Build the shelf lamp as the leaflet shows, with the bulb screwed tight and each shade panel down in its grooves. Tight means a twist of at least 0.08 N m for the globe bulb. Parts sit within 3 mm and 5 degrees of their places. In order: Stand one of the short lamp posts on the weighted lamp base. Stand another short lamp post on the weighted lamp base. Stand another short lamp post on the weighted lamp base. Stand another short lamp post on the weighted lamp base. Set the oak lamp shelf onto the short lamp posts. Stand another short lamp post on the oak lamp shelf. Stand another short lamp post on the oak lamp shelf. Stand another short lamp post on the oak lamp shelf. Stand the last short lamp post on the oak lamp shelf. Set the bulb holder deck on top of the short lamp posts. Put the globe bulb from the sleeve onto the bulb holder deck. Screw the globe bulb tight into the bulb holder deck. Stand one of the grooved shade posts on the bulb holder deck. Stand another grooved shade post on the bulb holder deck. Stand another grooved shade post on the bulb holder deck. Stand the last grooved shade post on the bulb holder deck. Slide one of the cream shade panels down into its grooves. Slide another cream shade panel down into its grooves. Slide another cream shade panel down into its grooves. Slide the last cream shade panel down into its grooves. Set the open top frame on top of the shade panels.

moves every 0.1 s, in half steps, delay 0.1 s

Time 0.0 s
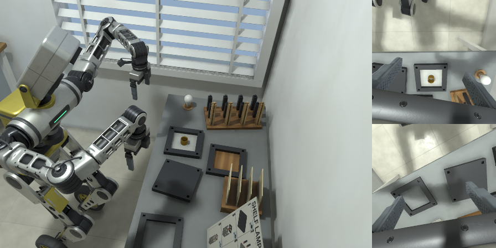C545 R464746447500600500537500593110e416710397 L458739539500600500537500593110e418694598

hold
R491496492501508499500
R474492478504522496500e472484460
R454484459510540493500e449478432
R435476444514554491500
R425476434515564490500
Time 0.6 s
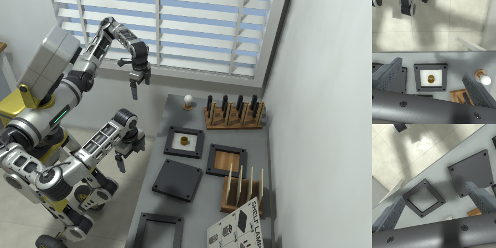C545 R455743439506600505560492579110e406707384 L458740539500600500537500593110e418694598

R423478430515568490500
R422480429515568490500
R420482427515568490500
R420484427515570490500
R420488427515570490500
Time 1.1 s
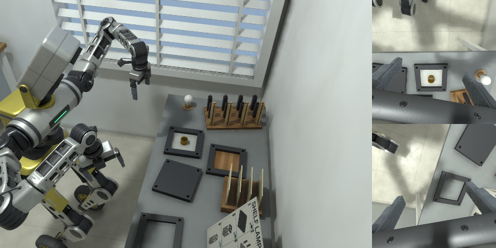C545 R435738420522597511593476527110e378709363 L458739539500600500537500593110e418694598

R419490426515570490500e365514465
R419492423515570490500e358518478
R420492422515570490500
R420492424515568490500
R419492423515568490500
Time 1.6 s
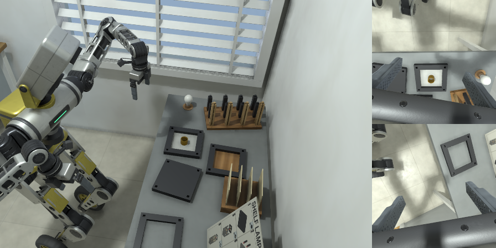C545 R414735399538592506587467462110e340716358 L458739539500600500537500593110e418694598

R419492423515570490500
R420492422515570490500
R417492422514568491500
R417492422512568490500
R419492423514568488500
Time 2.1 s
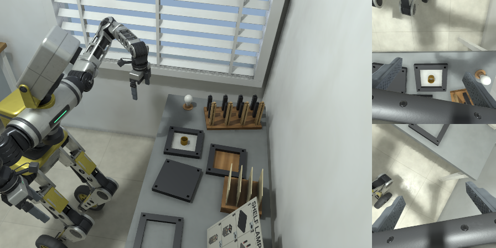C545 R392733378546588491542469415110e309726370 L458739539500600500537500593110e418694598

R429494433512560490500e441530551
R445496448510546493500e463524536
R467498468506528497500
hold
hold
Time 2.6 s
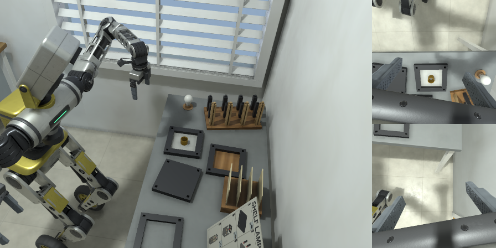C545 R380732366547586481507475403110e299731378 L458739539500600500537500593110e418694598

hold
R500500500
B500500501
B502500507
B505500518
B508500532
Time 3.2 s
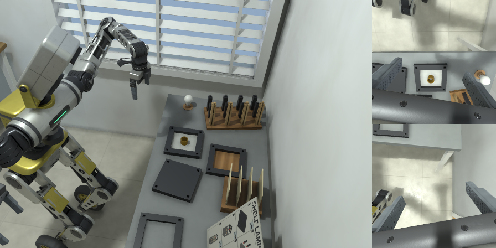C545 R381732366547586482509475404110e300731378 L457739540500600500537500593110e417694599

R503500500 B511500544
L499500501 B514501554
R503500500 B517501562
B518501569
R501500501 B519501574
